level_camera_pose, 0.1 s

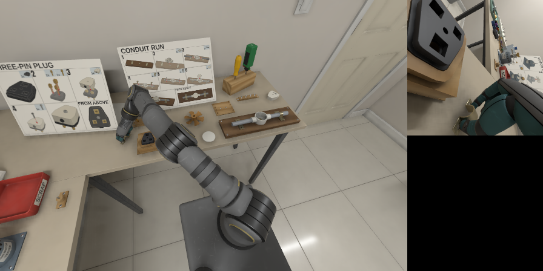R -350 562 414, -38 91 16, -39 0 -92, 11, tips 13 22 105, 13 56 106, 5 36 62. Base. Head -16 53. Camera 577, 0 80 60, 100 0 0
R413641354462591516461500408011t500500500i500500500m500500500 B500500500 E500500

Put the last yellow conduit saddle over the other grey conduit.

R413640354462591516461500408000t501510497i502488496m500500497 E499500
